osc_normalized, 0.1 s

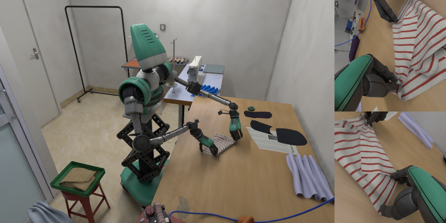R 495 -134 816, 2 1 -100, 100 8 2, 72, tips 15 16 124, 21 102 125, 4 104 126, -13 102 122, -27 98 106. L 662 42 838, 37 -1 -93, 8 100 2, 0, tips 15 -41 125, 22 -53 126, 3 -49 126, -12 -47 122, -28 -49 109. Base. Camera 617 -1192 1731, -30 81 -51, 94 34 -1

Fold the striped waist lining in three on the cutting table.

[0.000, 0.000, 0.000, 0.000, 0.000, 0.000, -0.53, 0.000, 0.000, 0.000, 0.000, 0.000, 0.000, 0.000, 0.000, 0.000, 0.000, 0.000, 0.000, 0.000, 0.000, 0.000, 0.004, -0.003, -0.008, 0.000, 0.000, 0.000, 1.00, 0.000, 0.000, 0.000, 0.000, 0.000, 0.000, 0.000, 0.000, 0.000, 0.000, 0.000, 0.000, 0.000, 0.000, 0.000, 0.000, 0.000, 0.000]
